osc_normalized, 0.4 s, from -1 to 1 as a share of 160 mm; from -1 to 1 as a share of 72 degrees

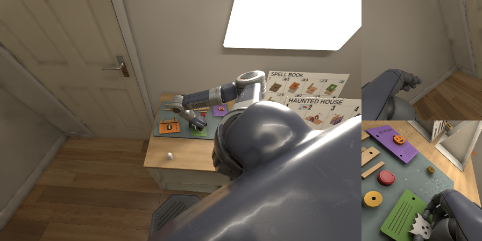R 342 -408 14, 0 0 -100, -69 -73 0, 16, tips 17 23 107, 18 63 108, 6 44 66, -10 40 59, -21 40 53. L 310 392 299, 35 -11 -93, -84 -48 -25, 96, tips 15 12 123, 21 -106 124, 4 -106 125, -13 -107 122, -28 -104 102. Base. Head -41 52. Camera 89 -50 627, 46 -41 -79, -66 -75 0

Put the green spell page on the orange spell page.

[-0.006, -0.001, 0.176, 0.000, 0.000, 0.000, 0.98, -0.004, 0.007, 0.000, -0.001, -0.011, -0.003, 0.000, 0.007, -0.016, 0.001, 0.004, -0.009, -0.003, 0.006, -0.013, 0.000, 0.000, 0.000, 0.000, 0.000, 0.000, -1.00, 0.000, 0.000, 0.000, 0.000, 0.000, 0.000, 0.000, 0.000, 0.000, 0.000, 0.000, 0.000, 0.000, 0.000, 0.000, 0.000, 0.000, 0.000, 0.000, 0.000]
